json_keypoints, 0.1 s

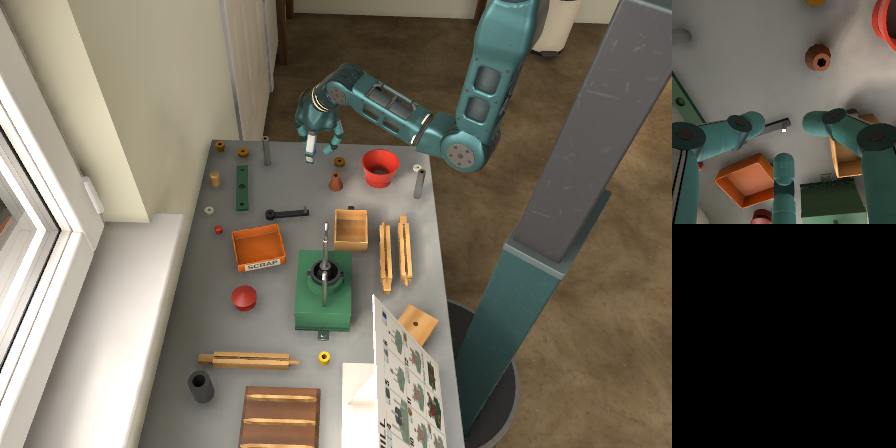R 423 19 153, 5 2 -100, -99 14 -5, 36, tips 0 -26 152, 23 13 153, -23 13 153. Base. Camera -158 759 1042, 36 -52 -78, -80 -60 3
{"arm": {"points": [417.0, 16.1, 272.8, 450.9, 15.1, 154.3, 395.6, 22.8, 151.6], "thumb": [0.0, -26.5, 152.2], "index": [22.7, 13.1, 152.8], "middle": [-22.7, 13.1, 152.5]}, "base": [0.0, 0.0, 0.000]}

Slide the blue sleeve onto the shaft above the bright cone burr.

{"arm": {"points": [454.8, -21.9, 252.8, 486.5, -27.7, 133.8, 432.1, -14.3, 131.9], "thumb": [0.0, -26.6, 152.2], "index": [22.1, 12.3, 152.8], "middle": [-22.1, 12.3, 152.5]}}
